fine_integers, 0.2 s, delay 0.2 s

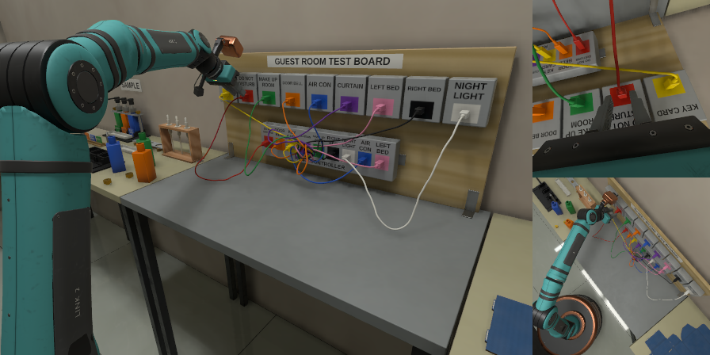R 721 624 282, 72 26 -65, -34 94 0, 30. Camera 208 -393 446, 47 79 -39, 85 -53 -5
72146,62378,28172,-3915,22466,1838,2983

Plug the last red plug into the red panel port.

63245,59223,30093,-3916,22474,1837,2983
